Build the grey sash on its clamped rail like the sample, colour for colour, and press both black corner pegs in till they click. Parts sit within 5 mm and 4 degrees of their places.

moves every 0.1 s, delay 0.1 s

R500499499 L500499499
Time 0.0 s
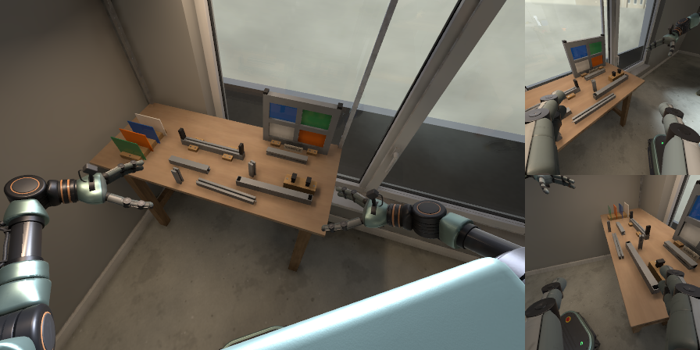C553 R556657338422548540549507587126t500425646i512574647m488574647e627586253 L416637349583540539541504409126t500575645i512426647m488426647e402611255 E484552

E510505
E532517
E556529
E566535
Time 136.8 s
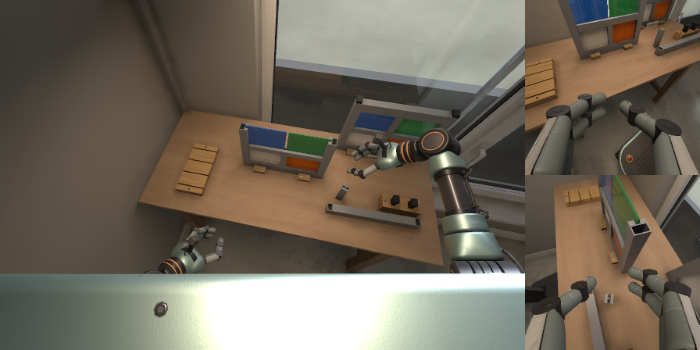C561 R577664350444578529545499589044t500469645i512530646m488530646e599615255 L465676296546562563577507437018t500518645i512483646m488483646e434607187 E500561

R518544480499506499500
R514538485499505499500
R507529491499504499500
R502520495499503499500
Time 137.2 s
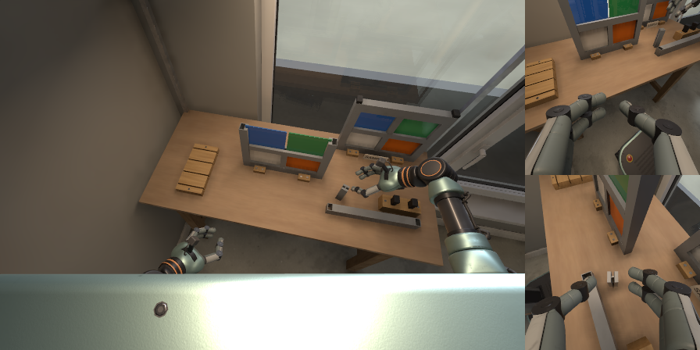C561 R584682342448579533553500585044t500469645i512530646m488530646e599616248 L465676296546562563577507437018t500518645i512483646m488483646e434607187 E500561

R499510498
R499503499500501500500
hold
R500499499
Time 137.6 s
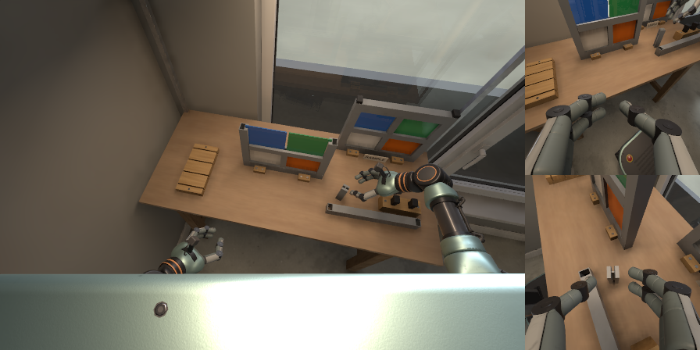C561 R584685342449579533555500584044t500469645i512530646m488530646e598616248 L465676296546562563577506437018t500518645i512483646m488483646e435607186 E500561

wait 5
R499499500
hold
hold
hold
R496509502
R492520505t500504500i500496500m500496500
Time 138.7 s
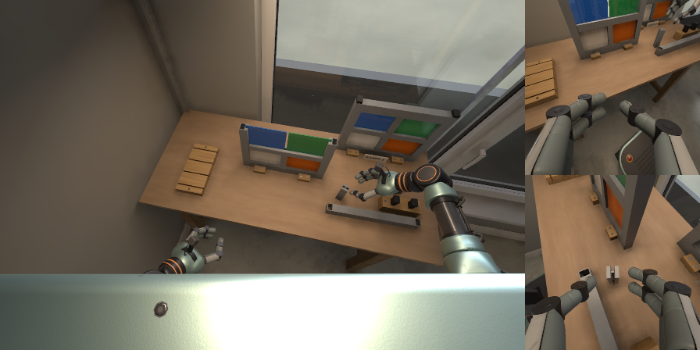C561 R584685342449579533555500584044t500469645i512530646m488530646e598616248 L465676296546562563577506437018t500518645i512483646m488483646e435607187 E500561

R488526506t500505500i500495500m500495500
R489526506
R491522505t500504500
R493515503t500510497i500492498m500492498
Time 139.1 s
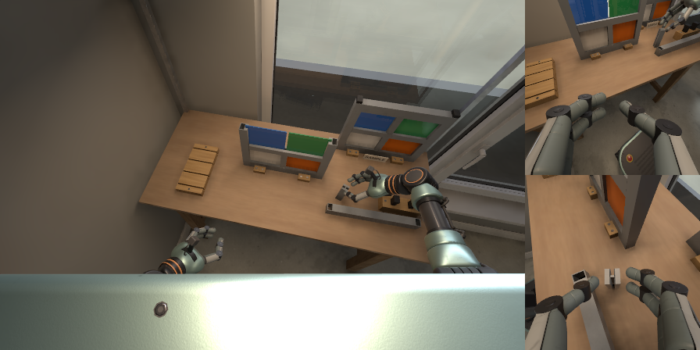C561 R581695345448579533555500584036t500473645i512526646m488526646e592619254 L465676296546562563577507437018t500518645i512483646m488483646e435607186 E500561

R496507501t500503499i500497499m500497499
Rt500498501i500500501m500500501
R500499499i500503501m500503501
hold
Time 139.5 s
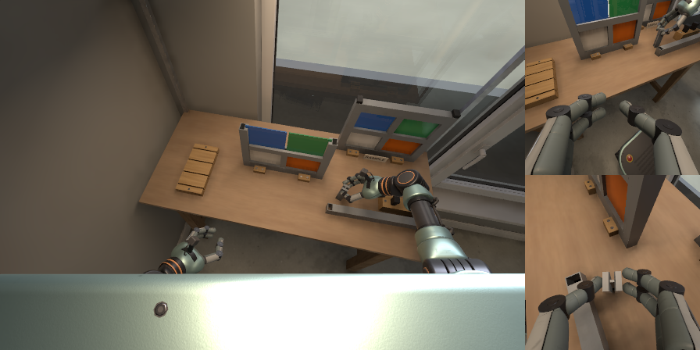C561 R579699346449579533555500584027t500478644i512522646m488522646e589619257 L465676296546562563577506437018t500518645i512483646m488483646e435607186 E500561

hold
Rt500506500i500495500m500495500
Ri500495500m500496500
Rm500496500
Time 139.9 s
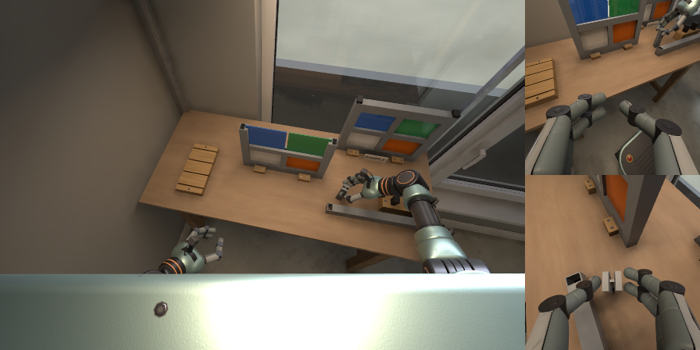C561 R579700346449579533555500584028t500477646i512522646m488522646e589619257 L465676296546562563577506437018t500518645i512483646m488483646e435607186 E500561

Rt500506500i500495500m500495500
Rt500503500i500495500
Rt500501499i500499500m500500501
Rt500511495i500493497m500493497
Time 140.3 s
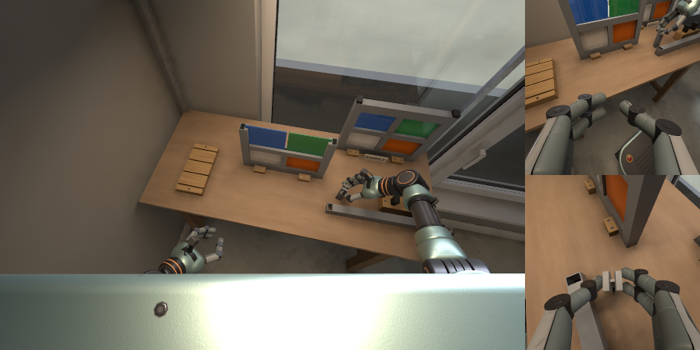C561 R579699346449579533555500584021t500480646i512519647m488519647e589619257 L465676296546562563577506437018t500518645i512483646m488483646e435607187 E500561

Rt500521490i500486494m500486494
Rt500527486i500480491m500480491
Rt500526488
Rt500525488
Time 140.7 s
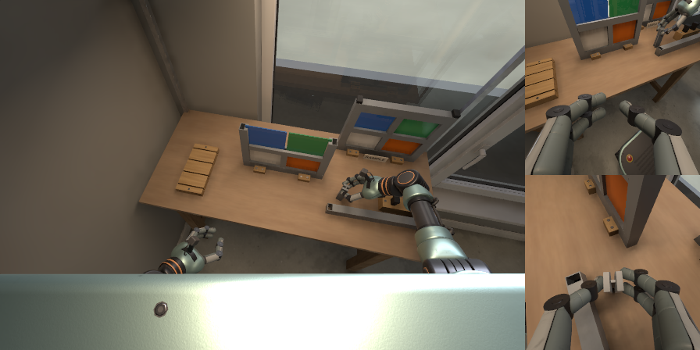C561 R579700346449579533555500584018t500483645i512518646m488518646e589619257 L465676296546562563577506437018t500518645i512483646m488483646e435607186 E500561

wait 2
R496488499499498500500
R491476500498496501500
R483464500497493502500
R475456500497490503500
R470451503498489502500
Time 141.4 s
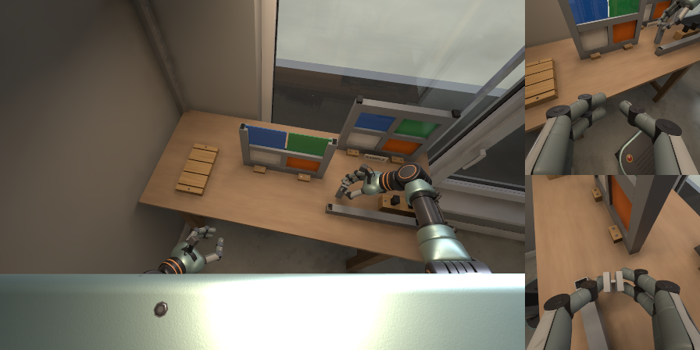C561 R575691346446579529550503587018t500483645i512518646m488518646e590619256 L465676296546562563577506437018t500518645i512483646m488483646e434607186 E500561

R468450505499490502500
R467449508500490502500
R468450510500491501500
R468451513501492500500
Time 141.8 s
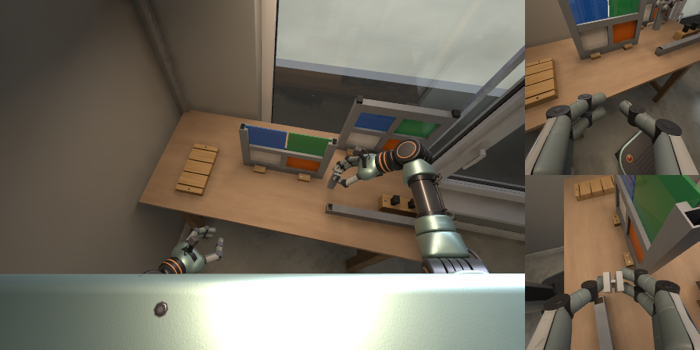C561 R563671348441578519537506593018t500483645i512518646m488518646e588619258 L465676296546562563577506437018t500518645i512483646m488483646e435607187 E500561

R468451514501493500500
R468453516502494500500
R468455519502494499500
R466457523503495499500
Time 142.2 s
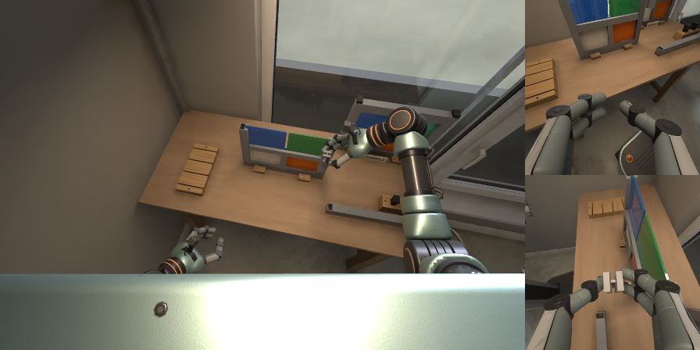C561 R550652354439578514527504596018t500483645i512518646m488518646e581619267 L465676296546562563577506437018t500518645i512483646m488483646e435607186 E500561

R465459526503495498500
R464467529503496498500
R463473533
R467485532501500499500
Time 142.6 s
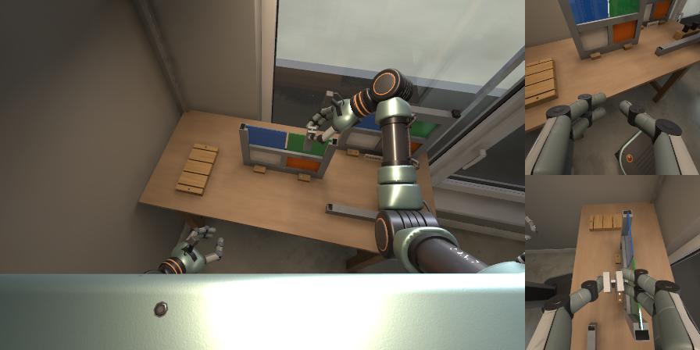C561 R534635367440579513520499598018t500483645i512518646m488518646e565612285 L465676296546562563577506437018t500518645i512483646m488483646e435607186 E500561

R473495529501501500500
R482503522501503500500
R490505515
R496503507501502500500
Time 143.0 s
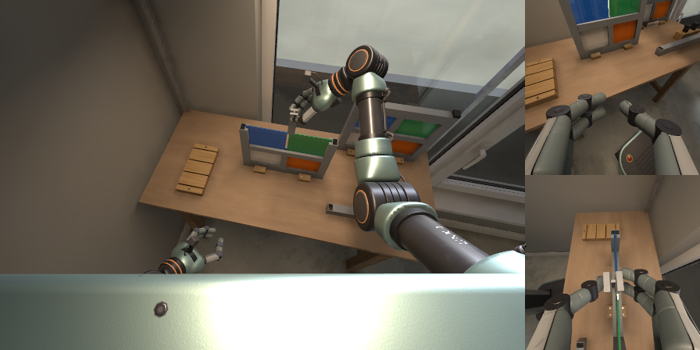C561 R525633377441579514522499598018t500483645i512518646m488518646e559606292 L465676296546562563577506437018t500518645i512483646m488483646e435607186 E500561

R499500501
hold
hold
Rt500524489i500480492m500480492
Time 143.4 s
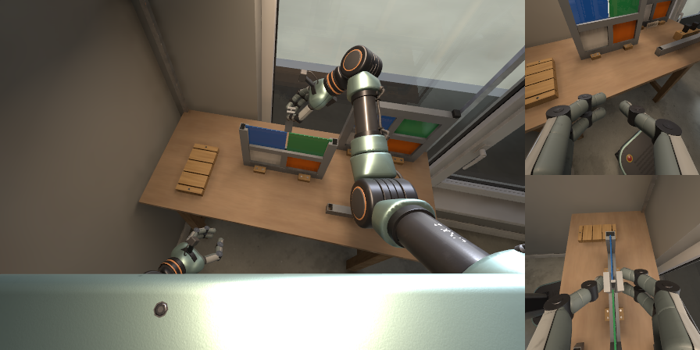C561 R524634380441579516523498597018t500483645i512518646m488518646e558606293 L465676296546562563577506437018t500518645i512483646m488483646e435607186 E500561

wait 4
R501499498
hold
hold
hold
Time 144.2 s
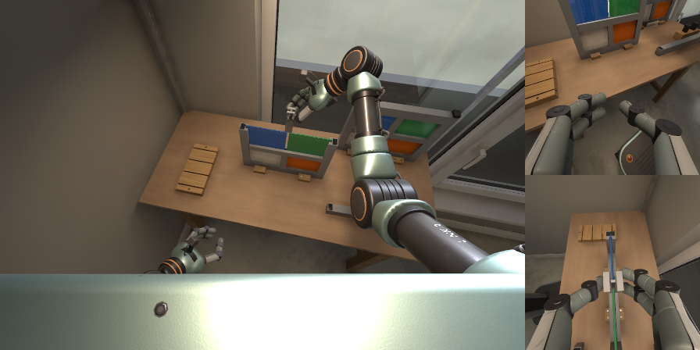C561 R524634379441579516523498597018t500483645i512518646m488518646e558606293 L465676296546562563577506437018t500518645i512483646m488483646e435607186 E500561

R500503498500501500500
R501507497500502500500
R500509497
R500507499500501500500
R500507499
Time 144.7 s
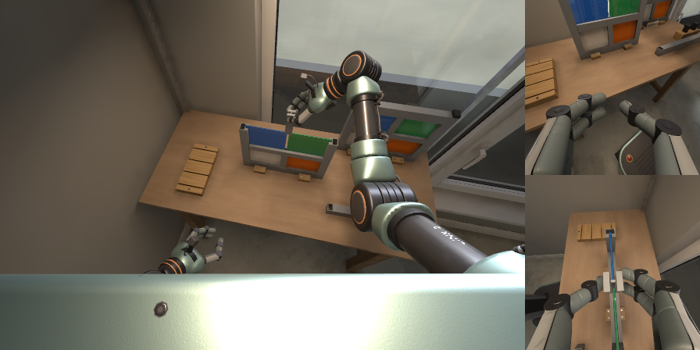C561 R524637379441579517525498597018t500483645i512518646m488518646e558607291 L465676296546562563577506437018t500518645i512483646m488483646e435607186 E500561

R500506499
hold
hold
R500499498
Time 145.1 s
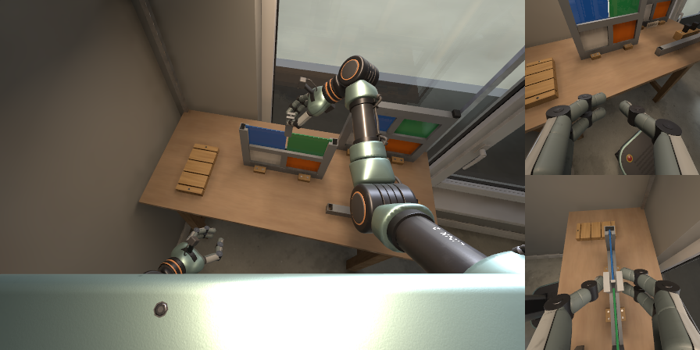C561 R524640379441579517525498597018t500483645i512518646m488518646e558607291 L465676296546562563577506437018t500518645i512483646m488483646e435607186 E500561

hold
R500501499
R500510499
R500520499
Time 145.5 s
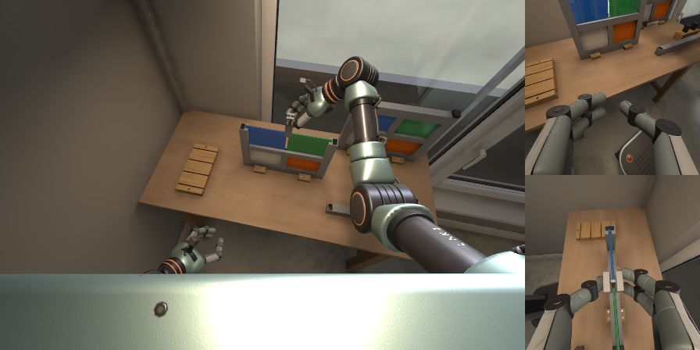C561 R524641379441579517525498597018t500483645i512518646m488518646e558608291 L465676296546562563577506437018t500518645i512483646m488483646e435607186 E500561

R501530498
R501533499
R501532499
R500526499
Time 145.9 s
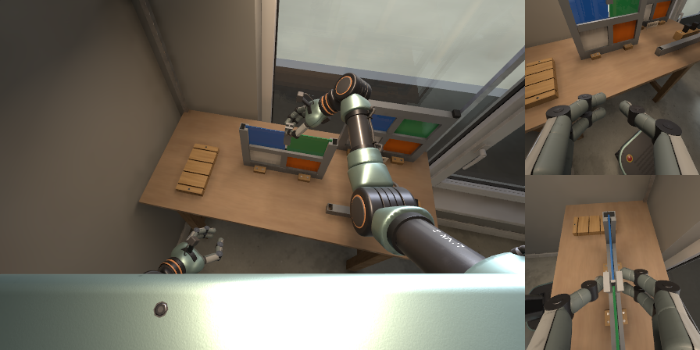C561 R524653379441579516525499597018t500483645i512518646m488518646e558608290 L465676296546562563577506437018t500518645i512483646m488483646e435607186 E500561

R500519499
R500513499
R500509499
R500508499
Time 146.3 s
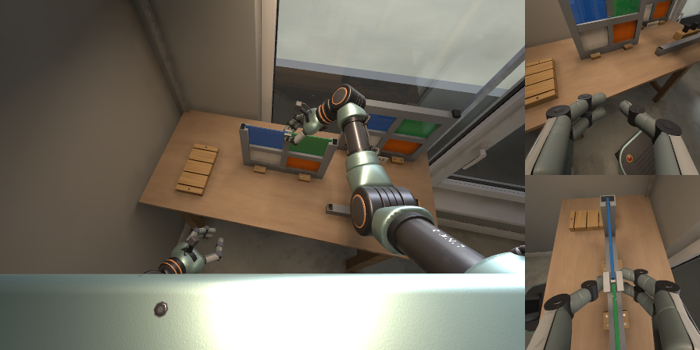C561 R524661379441579517525498597018t500483645i512518646m488518646e558608290 L465676296546562563577506437018t500518645i512483646m488483646e435607186 E500561

R500504499
hold
hold
hold
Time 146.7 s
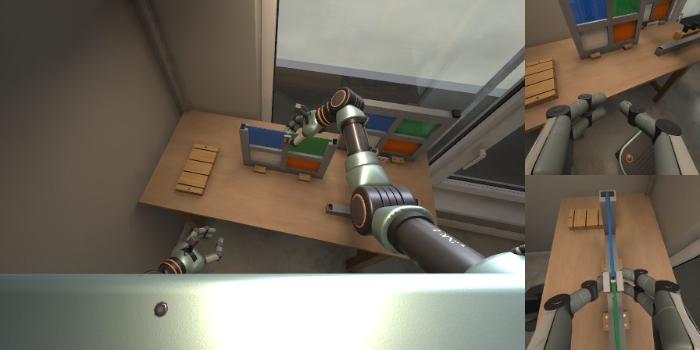C561 R524662379441579517525498597018t500483645i512518646m488518646e558608290 L465676296546562563577506437018t500518645i512483646m488483646e435607186 E500561

Rt500518493i500485494m500484494
Rt500506498i500495498m500494498
Rt500499500i500501500m500501500
Rt500498500i500502500m500502500
Rt500497500i500503500m500503500
R500500499t500496500i500504500m500504500
Rt500491500i500507500m500508500
